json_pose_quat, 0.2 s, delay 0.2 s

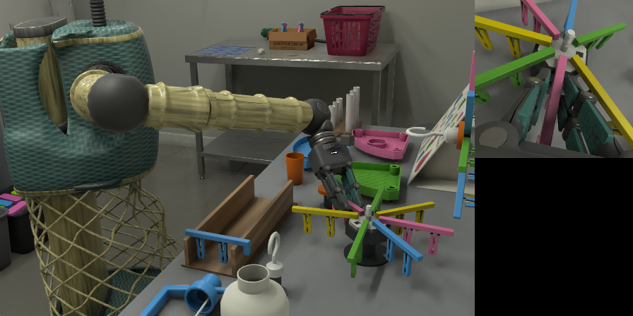R 699 -625 78, 25 -68 -68, -94 -35 0, 22. Camera 466 -1692 615, -1 93 -36, 100 -1 -5
{"arm": {"position": [0.699, -0.625, 0.078], "rotation": [0.228, 0.754, -0.524, 0.325], "gripper": 0.022}}

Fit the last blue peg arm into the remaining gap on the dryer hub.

{"arm": {"position": [0.698, -0.623, 0.095], "rotation": [0.227, 0.754, -0.524, 0.324]}}
